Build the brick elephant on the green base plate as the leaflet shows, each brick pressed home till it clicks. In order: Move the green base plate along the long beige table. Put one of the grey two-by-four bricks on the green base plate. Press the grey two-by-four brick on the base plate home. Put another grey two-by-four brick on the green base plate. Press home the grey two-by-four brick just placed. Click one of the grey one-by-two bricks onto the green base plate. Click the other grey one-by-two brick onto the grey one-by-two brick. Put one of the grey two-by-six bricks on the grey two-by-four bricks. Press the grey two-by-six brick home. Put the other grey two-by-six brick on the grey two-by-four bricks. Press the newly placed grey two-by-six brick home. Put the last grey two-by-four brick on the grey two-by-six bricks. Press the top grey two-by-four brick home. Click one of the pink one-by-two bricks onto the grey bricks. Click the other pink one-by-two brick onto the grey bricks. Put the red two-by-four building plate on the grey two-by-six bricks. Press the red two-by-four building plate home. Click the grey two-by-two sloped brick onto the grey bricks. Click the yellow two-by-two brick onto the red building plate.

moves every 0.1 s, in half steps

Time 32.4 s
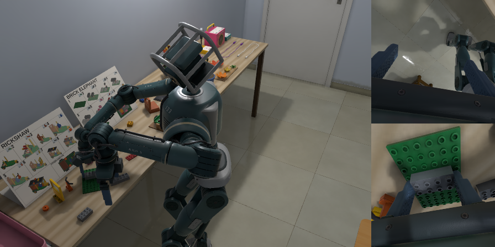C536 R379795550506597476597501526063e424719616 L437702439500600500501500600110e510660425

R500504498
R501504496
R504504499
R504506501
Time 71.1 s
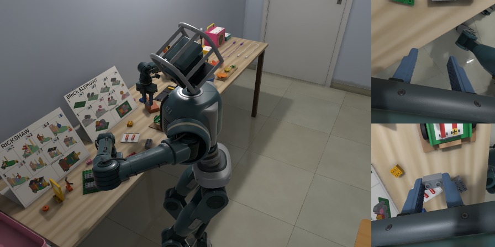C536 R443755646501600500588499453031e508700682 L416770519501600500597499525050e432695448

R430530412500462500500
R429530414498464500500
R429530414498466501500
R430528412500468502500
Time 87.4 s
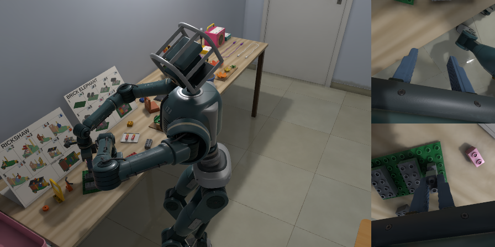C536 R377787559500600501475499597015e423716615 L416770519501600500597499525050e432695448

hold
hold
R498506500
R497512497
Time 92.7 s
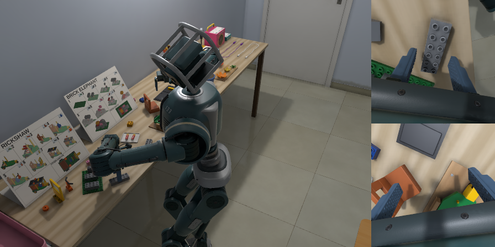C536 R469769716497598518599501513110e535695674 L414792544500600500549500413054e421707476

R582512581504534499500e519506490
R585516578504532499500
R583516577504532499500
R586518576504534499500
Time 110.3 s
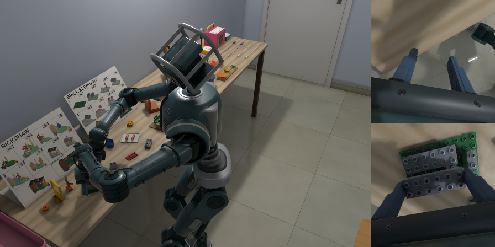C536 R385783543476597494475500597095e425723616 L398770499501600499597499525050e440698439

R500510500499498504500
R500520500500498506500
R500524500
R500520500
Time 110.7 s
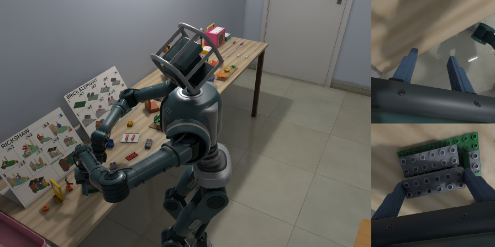C536 R385786543473596494474499597095e425724616 L398770499501600499597499525050e440698439

R498518500
R496514499
R496512499
R498512500
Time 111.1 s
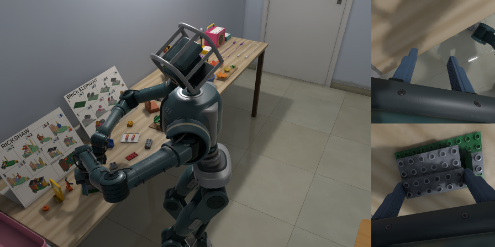C536 R384789543473596494474499597095e426725615 L398770499501600499597499525050e440698439

R502508500
R504504501
R500504502
R498506501
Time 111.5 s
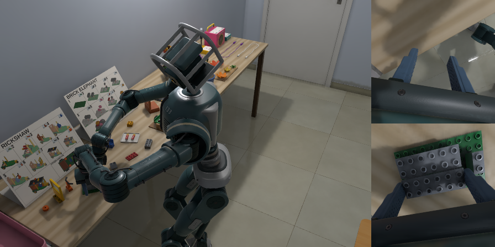C536 R384790543473596493474499597095e426726615 L398770499501600499597499525050e440698439

R496506499
R499506496
R499512498
R500516500
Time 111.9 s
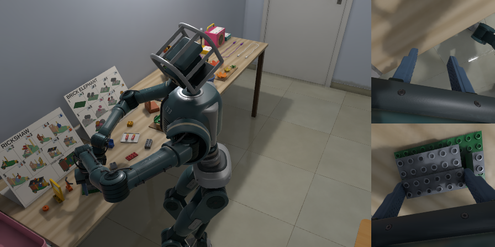C536 R384790542473596493474499597095e426726615 L398770499501600499597499525050e439698439

hold
R501516502
R501514502
R501510502
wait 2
R501500502
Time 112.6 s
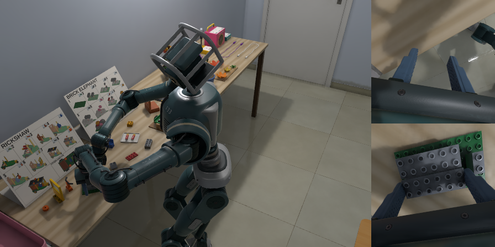C536 R384790542473596493474499597095e426726615 L398770499501600499597499525050e440699439

R501492502
R498492500
R495496495
R497504495
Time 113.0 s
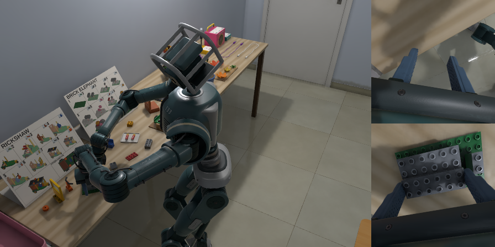C536 R384789542473596494474499597095e426725614 L398770499501600499597499525050e440698439

R499508498
R502508500
hold
R500504502
R497504503
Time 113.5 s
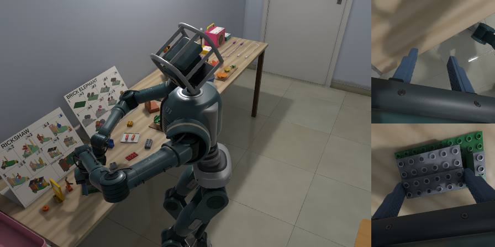C536 R384790542473596493474499597095e426726614 L398770499501600499597499525050e440698439

R496504499
R499504498
R500510498
R502514500
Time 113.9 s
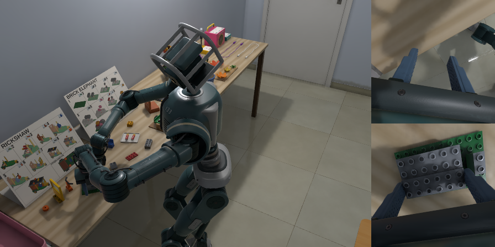C536 R384790542473596494474499597095e426726614 L398770499501600499597499525050e440698439

hold
hold
R502510500
R502508500
hold
hold
R500500500500500500500
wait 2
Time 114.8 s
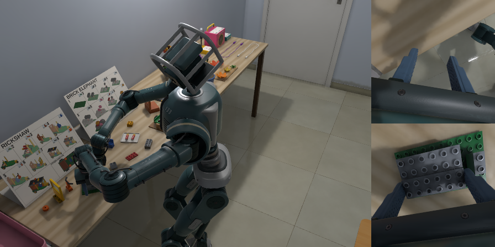C536 R384790542472596493474499597095e426726614 L398770499501600499597499525050e440699439

hold
R498500500500500500510
R500500500500500500507
R500500500
hold
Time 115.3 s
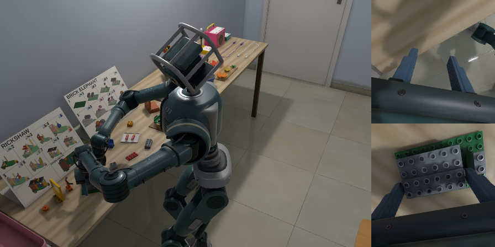C536 R384790542472596493474499597102e426726614 L398770499501600499597499525050e440698439

R500496500
R500484500
R500474500
R500470502
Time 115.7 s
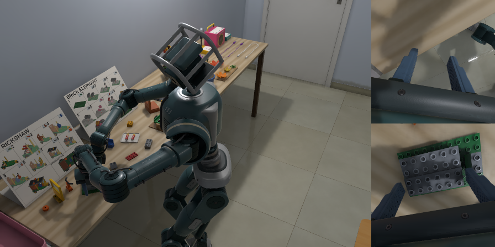C536 R384786542472596493474499597102e425724614 L398770499501600499597499525050e440698439

R498474501
R490486499
R486496497
hold
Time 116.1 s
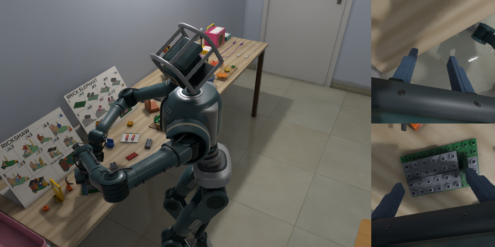C536 R382784541472596493474499597102e425722614 L398770499501600499597499525050e440698439

hold
R500500500500498500474
hold
hold
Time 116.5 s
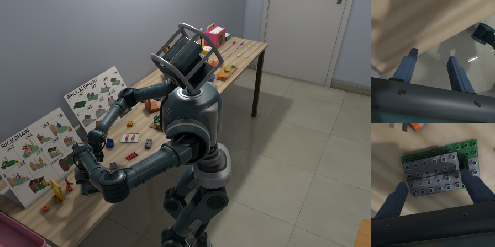C536 R382784541473596493473499596084e425722614 L398770499501600499597499525050e440698439

hold
hold
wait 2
R500506500
R500512500
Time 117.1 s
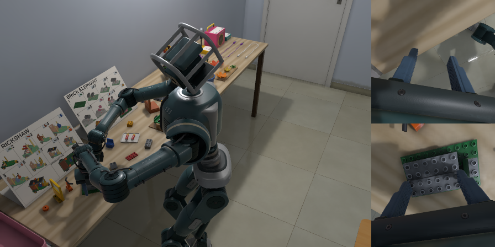C536 R382784541472596493473499596076e425722614 L398770499501600499597499525050e440698439

R500512500
hold
hold
hold
R500502500
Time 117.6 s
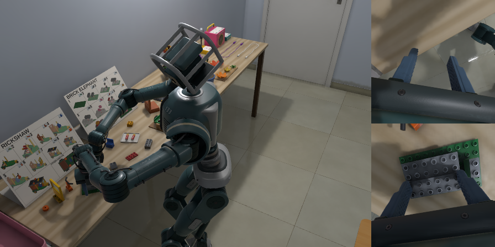C536 R382785542472596493473499596076e425723614 L398770499501600499597499525050e440698439

R500508500
R500512500
R502516500
R502522500
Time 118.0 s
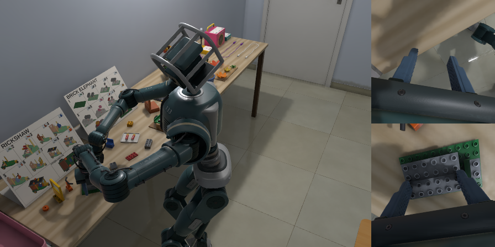C536 R381786541472596493473499596076e425723614 L398770499501600499597499525050e440698439

R502528500
R502532500
R504538501
R504540501
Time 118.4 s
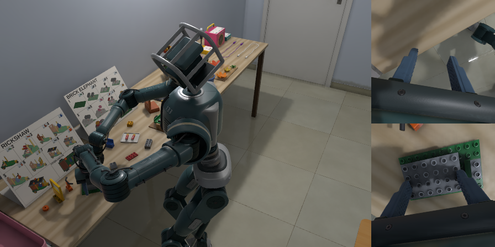C536 R381787541471595493473499596076e425724614 L399770499501600499597499525050e439698439

R504544501
R504546501
R502548500
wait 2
R498504500
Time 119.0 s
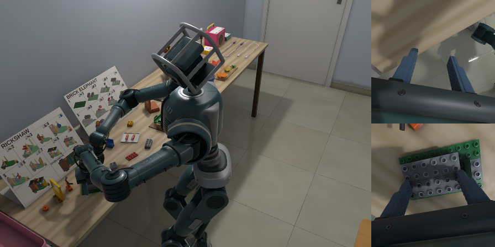C536 R381787541471595492473499596076e425724614 L399770499501600499597500525050e439699439

R500504500
hold
R504502501
R503480503
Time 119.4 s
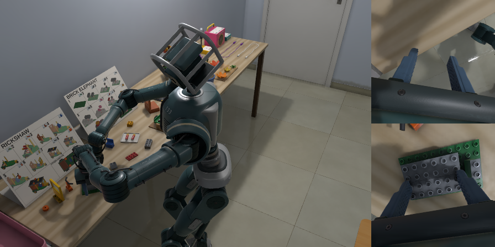C536 R381786541472596493473499596075e425724613 L398770499501600499597499525050e440699439

R506460508500502498500
R530460537501506496500
R557480566502510492500
R573496585502514490500
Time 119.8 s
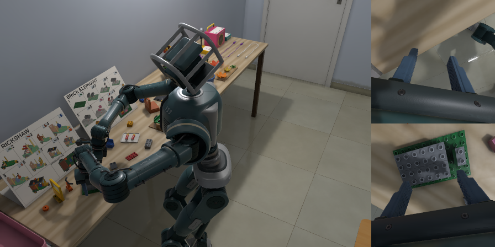C536 R388780548475597495477499597076e425720622 L398770499501600500597499525050e440698439

R577502588503514488510
R578504588503514488500
R578504588503514488500
R578506588503516488500
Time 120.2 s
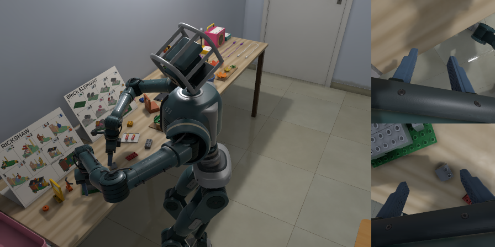C536 R404780566482598498487499599086e432720639 L398770499501600500597499525050e440698439

R578506588501516488500
R578506588501514488500
R578506588501514488500
R578506588501514488500
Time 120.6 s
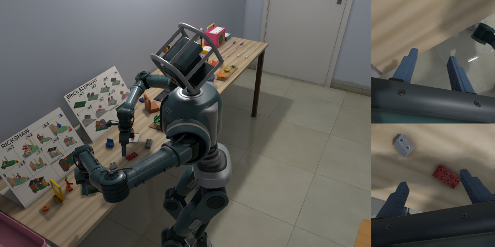C536 R420781584489599500497499600086e444719656 L398770499501600500597499525050e440698439

R577506588501514488500
R577506586501514488500
R574508583501514488500
R569518576501512490500
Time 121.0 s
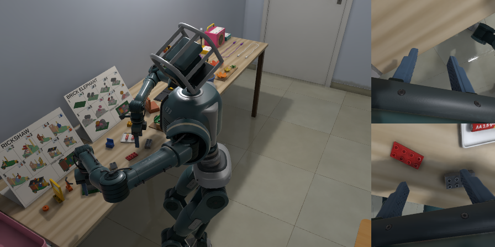C536 R436782602498600501508499600086e461716671 L398770499501600500597499525050e440698439

R561526567500510492500
R542536546500508494500
R523538524
R508526508500502498500
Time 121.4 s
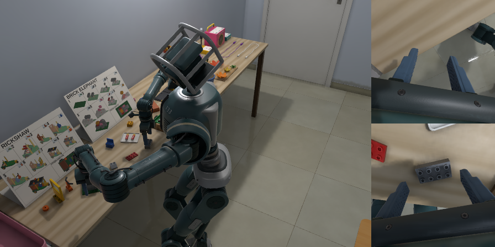C536 R445789612502600500513499599086e474714677 L398770499501600499597499525050e440698439

hold
hold
hold
R496516501500500502500
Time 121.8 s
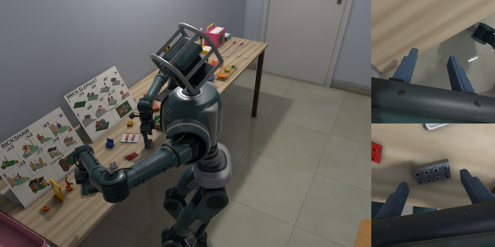C536 R446790612502600501514499599086e474714677 L398770499501600499597499525050e440698439

R492530500499498504500
R494534500
R496528501
R500518500
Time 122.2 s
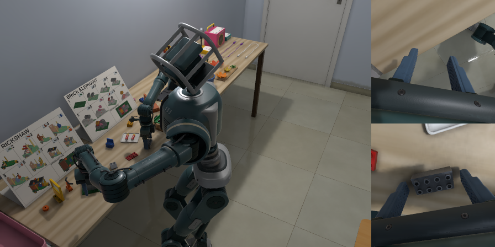C536 R445797612501600500513500599086e473716677 L398770499501600499597499525050e440698439

hold
hold
R500500500500500502460
R500500500500500502460
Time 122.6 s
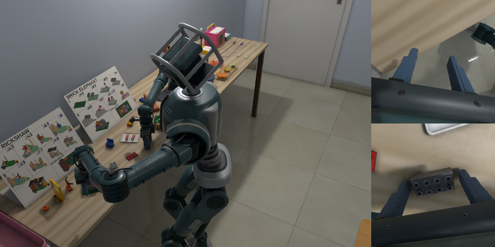C536 R445797612500600500513500599077e473717677 L398770499501600499597499525050e440698439

R500500500500500500460
R500500500500500500460
R500500500500500500460
R500500500500500500490
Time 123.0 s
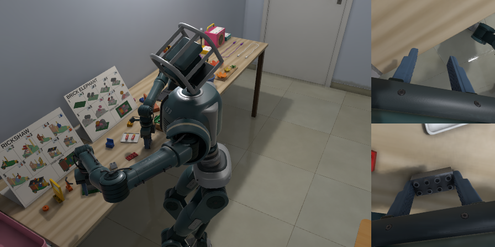C536 R445797612500600500513500599063e473717677 L398770499501600499597499525050e440698439

R500496500500500500490
R500474500500500500490
R497450497
R480434482500498500500
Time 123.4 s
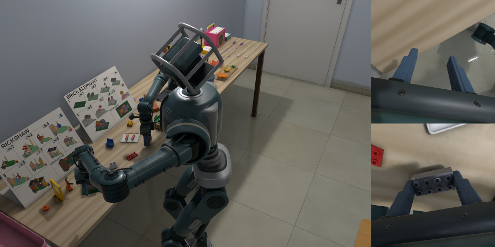C536 R444790612500600500513500599063e474715677 L398770499501600499597499525050e439698439

R459434465500494500500
R438452443500490498500
R423474431500486498500
R416490425500486500500e400516433
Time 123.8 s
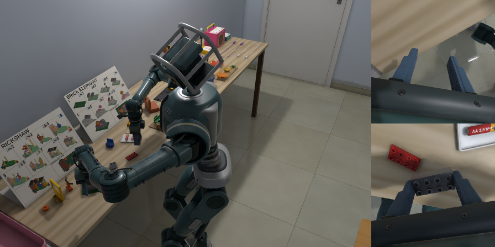C536 R430781600501600500505500600063e460717670 L398770499501600499597499525050e440698439

R416494425500486502500
R418496425500486502500
R417496423500486500500
R419496423500486500500
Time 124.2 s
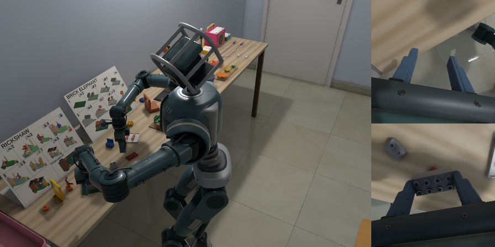C536 R415781586501600501496499600063e442719655 L398770499501600499597499525050e439698439

R416494425500486502500
R418496425498486501500
R416496425498486501500
R416496425500486502500
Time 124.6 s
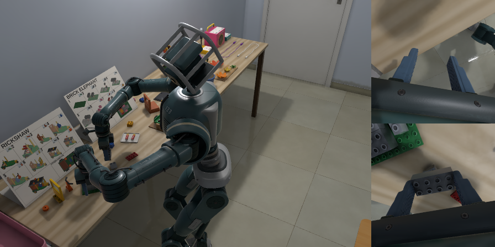C536 R395780569501600500485500599063e430719637 L398770499501600499597499525050e439698439

R418498427500486502500
R423500431500488502500
R429504438500490502500
R448514454500492502500
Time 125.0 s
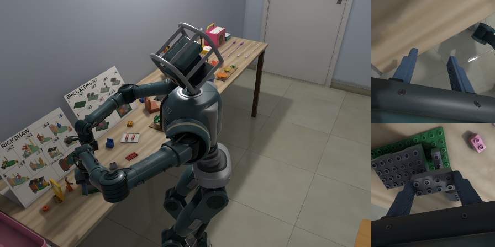C536 R380780555501600500476500597063e424718617 L398770499501600499597499525050e439698439

R466522473500494502500
R484518490
hold
R500502500500500500500
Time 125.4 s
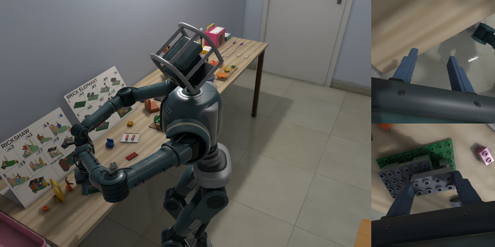C536 R377783552500600500475500597063e423719610 L398770499501600499597499525050e439698439

hold
R500500500
hold
R500504500500498500500
R500510498501496502500
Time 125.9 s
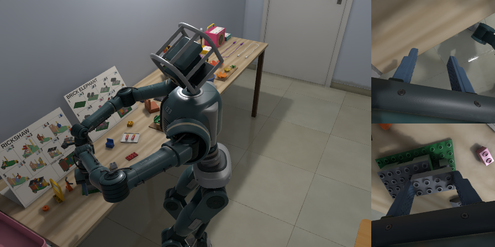C536 R377783552500600500474500596063e423719610 L398770499501600499597499525050e439698439

R502514499
R500512500
hold
R498504501
R498504500
R499504498
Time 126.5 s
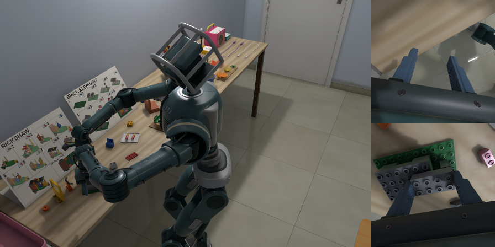C536 R377785552499600501473499596063e424720610 L398770499501600499597499525050e440698439

R502504499
R504506501
R501510502
R500516502
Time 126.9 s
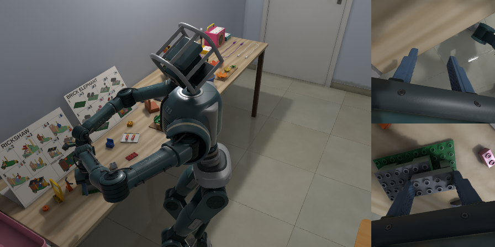C536 R377785552498600501473499596063e424720610 L398770499501600499597499525050e439698439

hold
hold
R500512502
R500508502
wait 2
R500500500
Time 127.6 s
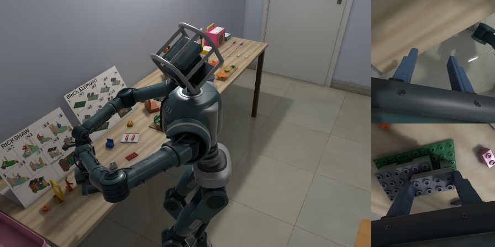C536 R377785552499600501473499596063e424720610 L398770499501600499597499525050e439698439

hold
hold
hold
R500500500500500500510
R500500500500500500507
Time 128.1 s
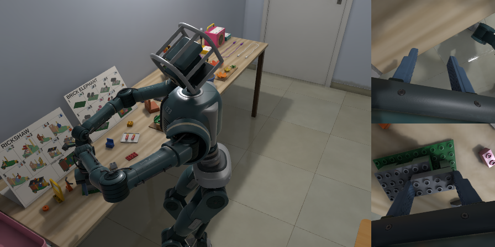C536 R377785552499600501473499596065e424720610 L398770499501600499597499525050e439698439

hold
hold
hold
R500492502
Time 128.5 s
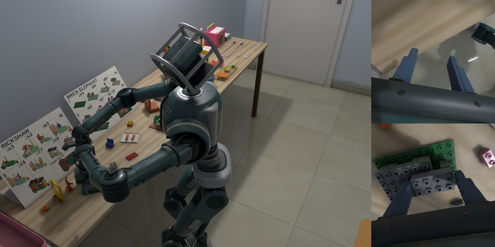C536 R377785552499600501473499596070e424720610 L398770499501600499597499525050e440698439

R500482502
R500474502
R500474500
R500482500
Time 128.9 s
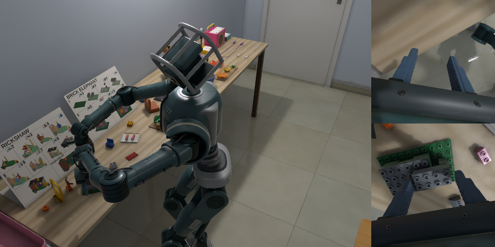C536 R377780552499600501473499596070e423718611 L398770499501600499597499525050e440698439

hold
hold
R498500500500500500474
hold
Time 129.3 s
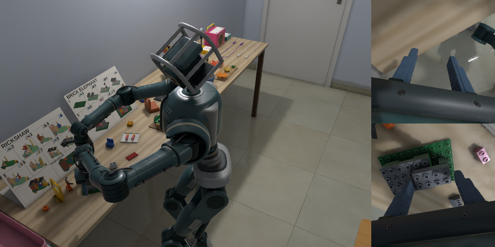C536 R377780552499600501473499596063e423717611 L398770499501600499597499525050e440698439

hold
hold
hold
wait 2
R500506498
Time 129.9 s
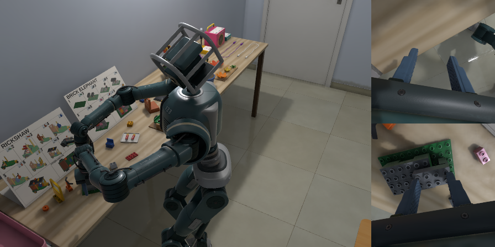C536 R377780552499600501473499596044e423717611 L398770499501600499597499525050e439698439

R500512498
R500512500
hold
hold
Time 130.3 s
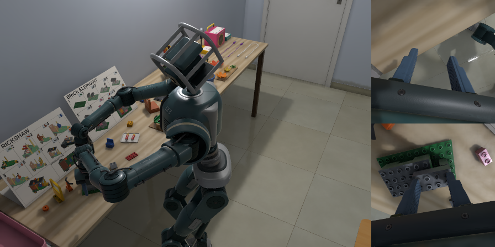C536 R377781552499600501473499596043e423718610 L398770499501600499597499525050e439698439

hold
R502504500
R502510500
R502516500
R502522500
R500528500
R500530500500500498500
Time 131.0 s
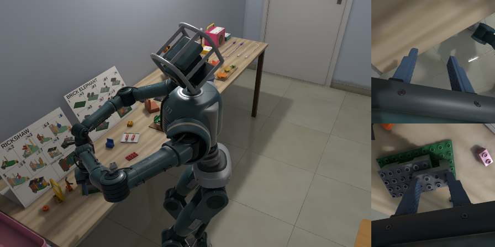C536 R377782552498600500473499596043e423718610 L399770499501600499597499525050e439698439

R502532500
R502536500
R502538500
R502540500
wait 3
R498504500
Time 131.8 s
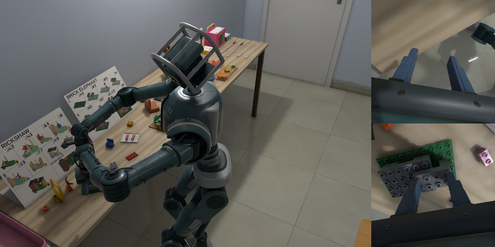C536 R377782552499600500473499596043e423719610 L399770499501600499597499525050e439698439

R500504500
hold
R504500501
R502480500
